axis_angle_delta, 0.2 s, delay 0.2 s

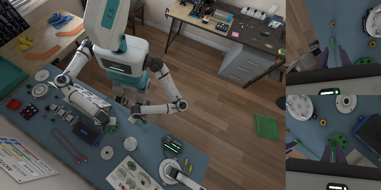R 475 37 127, 2 2 -100, 30 -95 -1, 15. L 359 203 73, 0 1 -100, 94 -33 0, 36. Base. Camera 584 310 1100, -40 -12 -91, -31 95 1

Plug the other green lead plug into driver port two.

right position: 1.4 -1.7 0.2; rotation: -0.06 -0.04 -1.00 5.3; gripper: 0.0
left position: -0.3 -0.6 -0.5; rotation: -0.72 0.21 0.66 0.3
base: 0.0 0.0 0.0
